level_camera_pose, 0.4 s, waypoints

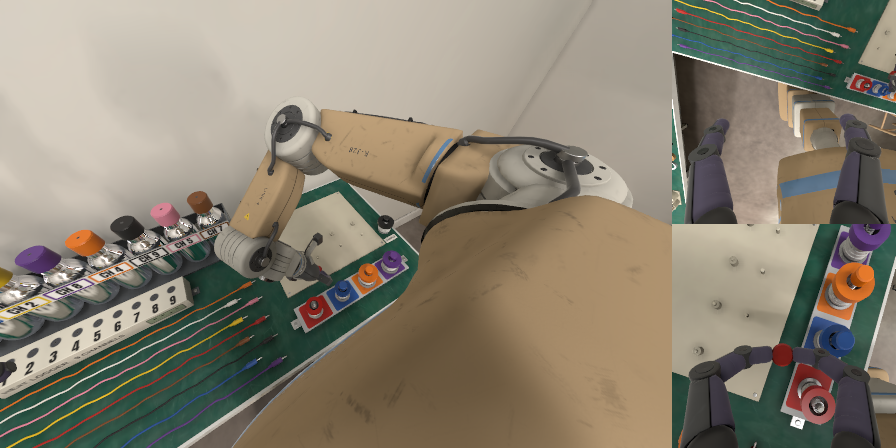R -45 578 303, 31 88 35, 75 1 -66, 18, tips 0 -19 129, 0 15 130. L -329 216 -36, 0 100 0, 65 0 76, 126, tips 0 75 146, 0 -74 147. Base. Head -49 51. Camera 664, 0 77 63, 100 0 0
R489645326531588535575501434018t500500500i500500500 L418554241500600500565500576126t500500500i500500500 B500500500 E500500

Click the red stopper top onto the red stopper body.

R487646305540588525555499416004t500511495i500482490
